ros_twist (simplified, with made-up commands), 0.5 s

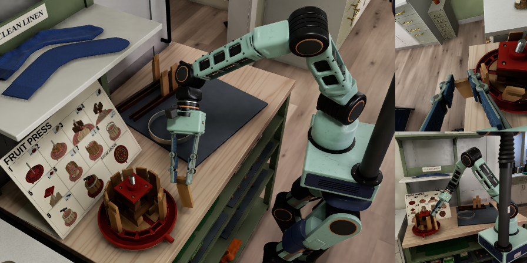R 424 341 194, -12 71 -69, 99 5 -12, 31. Base. Camera 155 1094 1108, 21 -70 -68, -96 -28 0

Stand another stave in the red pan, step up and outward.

twist: {linear: {x: 0.064, y: 0.140, z: -0.007}, angular: {x: 0.11, y: -0.09, z: 0.69}}
gripper: {position: 0.000}
cmd_vel: {linear: {x: 0.000, y: 0.000}, angular: {z: 0.000}}
